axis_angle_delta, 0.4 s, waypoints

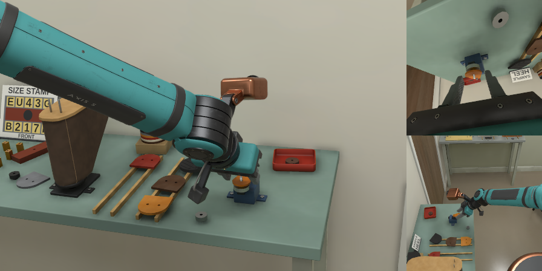R 419 -563 71, 62 -30 -73, 43 90 0, 46. Camera -441 -499 534, 92 0 -40, -3 -100 -7

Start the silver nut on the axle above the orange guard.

position: -1.3 1.8 0.7; rotation: 0.02 1.00 0.05 12.8
